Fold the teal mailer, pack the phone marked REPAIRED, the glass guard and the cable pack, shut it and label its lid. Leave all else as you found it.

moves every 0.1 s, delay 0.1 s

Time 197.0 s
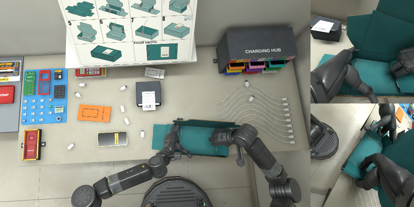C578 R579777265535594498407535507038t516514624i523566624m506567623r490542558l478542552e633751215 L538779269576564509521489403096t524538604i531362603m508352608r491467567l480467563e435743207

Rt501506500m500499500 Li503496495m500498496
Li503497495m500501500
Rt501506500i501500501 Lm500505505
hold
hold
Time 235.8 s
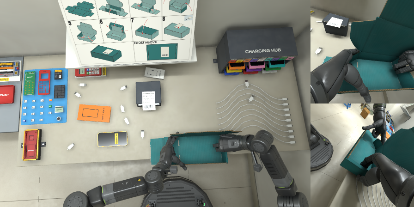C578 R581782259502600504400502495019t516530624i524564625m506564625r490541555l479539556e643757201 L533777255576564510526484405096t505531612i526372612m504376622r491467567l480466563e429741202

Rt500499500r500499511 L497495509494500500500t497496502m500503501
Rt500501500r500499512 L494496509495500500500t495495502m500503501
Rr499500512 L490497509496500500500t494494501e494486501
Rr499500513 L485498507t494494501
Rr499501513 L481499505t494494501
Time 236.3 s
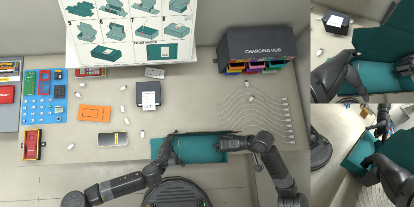C578 R582782260501600505400502496022t515528625i524565625m506565625r490539559l478539559e643757201 L531775258576564504526475407096t500527614i525372613m504380623r491467567l480466563e428736203

Rr500501514 L486500503t495494501
Rr500502514
Rr500502515
Rr500503515 Lt499499500
Rr499504515
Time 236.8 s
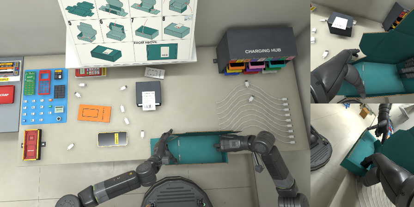C578 R582781259501600505400501496022t515528625i524565625m506565625r490538562l478539559e643757201 L526774259576565504526475407096t493519615i525372613m504380623r491467567l480466563e424734201

Rr499505515
Rr499506515 Lt499499500
Rr499506515 L500501503t496496500
Rr499507515 L500502504t495494500
Lt495493500
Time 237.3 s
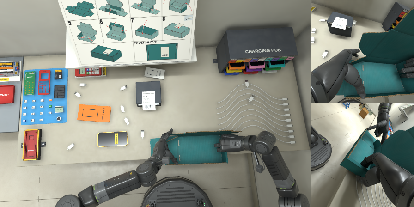C578 R582781260501600506400501496022t515528625i524565625m506565625r491538565l479539559e643757200 L526774259576565504526475407096t492519614i525372613m504380623r491467567l480466563e424734201

Lt496492501
hold
Lt497493501
Lt497493501
hold
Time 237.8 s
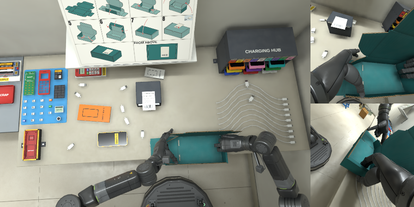C578 R582781260500600506400500497022t515528625i524565625m506565625r491540565l479539559e644757200 L526774259576564503526474407096t491517614i525372613m504380623r491467567l480466563e424734201

R500514499r498505513 Lt497493502
R501510500 Lt497493502
R501507500
R500505500
R499504500r500505511
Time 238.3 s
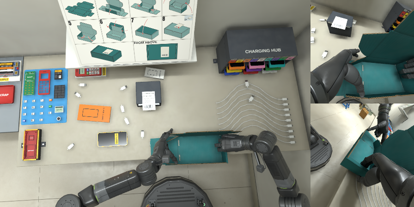C578 R583780260501600505400501496022t515528625i524565625m506565625r489541568l478539559e644757201 L526774259576564503526474407096t490516614i525372613m504380623r491467567l480466563e424733201

R499503500r500504509
R498502500 L498502502501500500500
R498501499r499502506
R498499499r500501504
R499498499r500500501 L500501500t499496501
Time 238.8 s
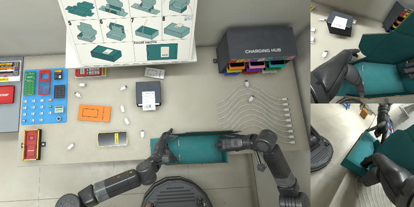C578 R583779260501600502400501496022t515528625i524565625m506565625r489543575l479539559e643756202 L526774260576565503526474407096t489512615i525372613m504380623r491467567l480466563e424733201

Rr500499500
Rr500499498
Rr500498498
Rr500499496
Rr501499496
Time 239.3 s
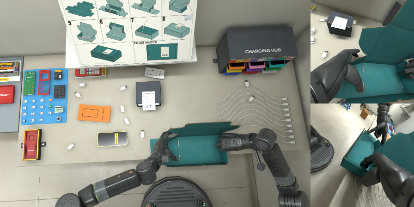C578 R583778260502600501400502496022t515528625i524565625m506566625r489542574l479539559e643756202 L526775260576564503526474407096t488508616i525372613m504380623r491467567l480466563e424734201

Rr501499495
R500499499
Rr500500498 Lt509513499i500495496m500487493
Rr500500498 Lt509519496
Rr500500498 Lt508518495i500495496m500487493
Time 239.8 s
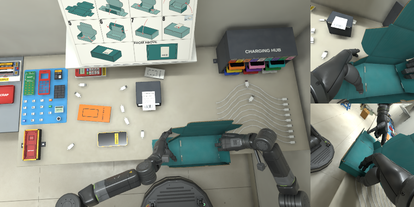C578 R583778260502600501400502496022t515528625i524565625m506566625r490541569l479539559e643756202 L526775260576564503526474407096t489510616i525372612m504378622r491467567l480466563e424734201

Ri499499500 Lt507511497i500495496m500489493
Lt509505500i500495496m500491495
Rm500499500 Lt508503501i500496496m500493496
Li501496495m500495497
Li501496495m500495497
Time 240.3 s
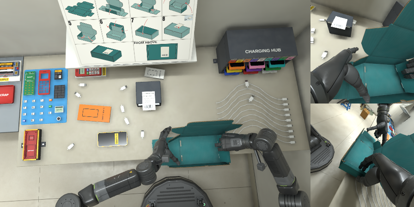C578 R583778260502600501400502496022t515528625i523565626m506566625r490541567l479539559e643756202 L526775260576564503526474407096t504529613i526364606m504359612r491467567l480466563e424734201

Rm500499499 Li501494493m500495497
Lm500496497
Rt500501499 Li500497497m500496497
Ri501500499
Ri501500500m501499500
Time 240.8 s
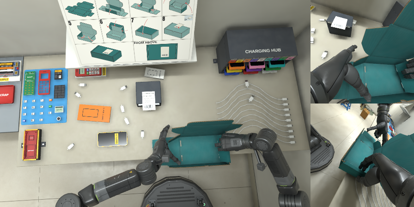C578 R583778260502600501400502496022t515528624i523565625m506565625r490541567l479539559e643756202 L526775260576564503526474407096t506528614i527357598m504351607r491467567l480466563e424734201

hold
hold
Rt500505499i499498499m499498499r500500498 L499499498
Rt501507499i499497499m499497499r500500497l501500497 L499498497
hold
Rr500500497 L500498497
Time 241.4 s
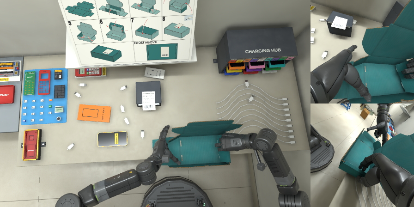C578 R583778259502600501400502496020t515529624i523564625m506565625r490541565l479539559e643756202 L525775260576564503526474407096t506528614i526357598m504350606r491467567l480466563e424734201

Rt500504499r500500497l500500498
Rt500502500i500499500m500499500l500500498
Rt500501500r500500497l500501498
Rt499500500i501500500r499501499l500501500 L501499498500501500500
Rm500499500r500501500 L505499496498505499500
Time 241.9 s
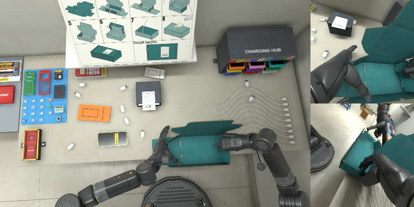C578 R583778260502600501400502496019t515530624i523564625m506564625r490540561l479540555e643756202 L525775259576564503526474407096t506528614i526357598m504350606r491467567l480466563e424734201

Rt499500500r500500502l500500502 L508498494497508498500
Rl500499502 L510498492497510497500
Ri499500500r500499502l500499502 L510498492498509497500
Rm500500499r500500502 L512500493499505498500
Rt501500500l501500501 L514500494500500499500
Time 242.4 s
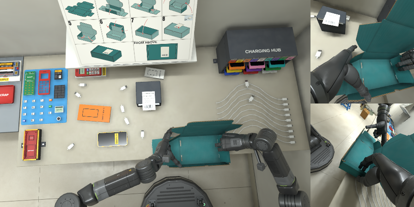C578 R583778260502600501400502496021t515529624i524565625m506564625r490540563l478539557e643756202 L529774256578562492514470406096t506528614i526357598m504350606r491467567l480466563e424732202

Rl501500501 L516501494501498500500
Rm500500501 L515500494502498500500
Rm500499500l500500501 L510501494503498501500
Rt500501499 L506503494505499501500e503506500
Rm500499500 L502505495507500501500
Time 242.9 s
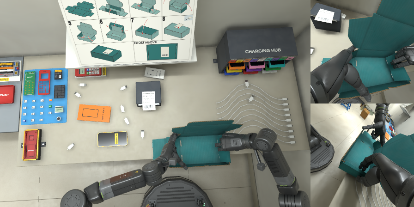C578 R583778260502600501400502496022t515528625i523565625m506565625r490541564l479539558e643756202 L536775254578562494515472405096t506528614i526357598m504350606r491467567l480466563e428736204

L501505497507500501500
Rt500505499i500499500m500499500l500500499 L500503500i501501501m500501500
Rt500509498i500497499m500497499r500500497l500500498 L500501502502500500500t499502498
Rt501510498 L500501504
Rt501509498l501501498 L501501504
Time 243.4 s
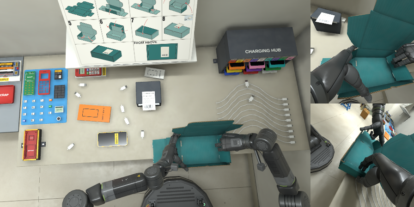C578 R583778259502600501400502496021t515528624i523564625m506564625r490541564l479539558e643756202 L536777254578563499515480403096t508530613i527358598m504351606r491467567l480466563e429738203

Rt500506499r500500497l501501498 L501500504t500499501i500499499m499500501
Rt500505499i500499500l501501498 L500500503t502496503m499502503
Rt500504499l500500498 Lt505496504i500498498m499504505
Rt501503500i500500501m500499500r499501499l500500498 Lt506495504m500503504
Rt501502500i500501500m500501500r499501500l500500499 Lt505494504m500500501
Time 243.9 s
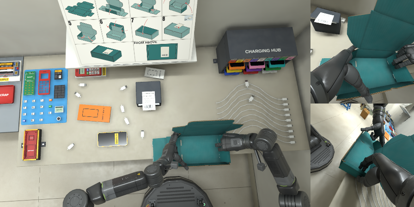C578 R583778259502600501400502496019t515529624i524563625m506563625r491541560l479540554e643756202 L536777255578563499515479403096t510532613i526357597m504352608r491467567l480466563e429738204

Ri500501500r500500501l500500501 Lt503496502i500501501m501497497
Rt500502500r500500502l500500502 Lt502498501m501496495
Rr500499503l500499503
Rr500500503 Lt499501500m500499498
Rt500501499l501499502 Lt499499501m500501500
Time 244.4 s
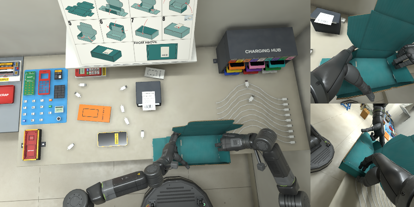C578 R583778259502600501400502496022t515528625i524565625m506564625r490541561l478540555e643756202 L536777255578563499515480403096t515530614i526357598m505349605r491467567l480466563e429738204

Rr500500502 Lt498498501m500501501
Rl501500501 Lt499496502i500502503m500502502
Rt501503499 Lt500498501i498505505m499512510
Rt501507499i500498500m500498500r500500499l500501500 Lt500496503i498505506
Rt501510498i499497499m500497499r500500497l500500498 Lt501493504i498507507m498512509
